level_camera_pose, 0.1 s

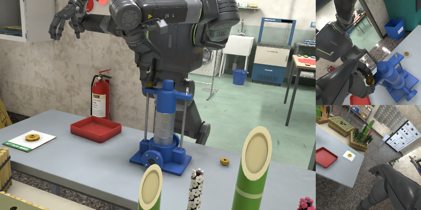R -377 133 1250, 0 100 0, -50 0 -86, 96, tips 15 -12 123, 21 106 124, 4 106 125, -13 107 122, -28 104 102. L -11 203 830, 0 100 0, -55 1 -83, 23, tips 15 -25 125, 24 -63 126, 6 -63 126, -10 -40 66, -21 -39 59. Base. Camera 455, 2 31 95, 100 -7 0
R406533562500600500450500414096t500500500i500500500m500500500r500500500l500500500 L497551457500600500445501417023t500500500i500500500m500500500r500500500l500500500 B500500500

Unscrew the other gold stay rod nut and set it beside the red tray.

L497551457500600500464500407005t502479494i498508497m500506497r500500497l501500497
